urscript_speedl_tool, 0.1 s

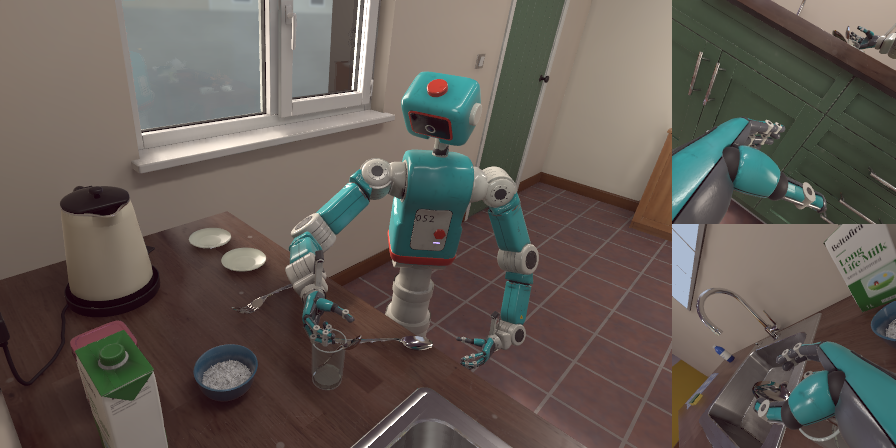R 34 460 527, 78 -3 -62, -61 15 -78, 38, tips 10 7 82, 16 54 83, 5 55 82, -7 27 44, -14 26 43. L 370 783 837, -99 10 9, 9 -2 100, 63, tips 10 8 81, 14 -69 82, 3 -70 83, -8 -70 80, -19 -69 68. Camera 1497, 3 46 89, 100 -6 0

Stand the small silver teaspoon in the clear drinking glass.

speedl(in_tool([0.036, -0.092, -0.061, 0.18, -0.51, -0.19]), a=5) # right
rq_move(104) # right
set_thumb([0.000, 0.000, 0.000]) # right
set_index([0.000, 0.000, 0.000]) # right
set_middle([0.000, 0.000, 0.000]) # right
set_ring([0.000, 0.000, 0.000]) # right
set_little([0.000, 0.000, 0.000]) # right
speedl(in_tool([0.000, 0.000, 0.000, 0.00, 0.00, 0.00]), a=5) # left
rq_move(0) # left
set_thumb([0.000, 0.000, 0.000]) # left
set_index([0.000, 0.000, 0.000]) # left
set_middle([0.000, 0.000, 0.000]) # left
set_ring([0.000, 0.000, 0.000]) # left
set_little([0.000, 0.000, 0.000]) # left
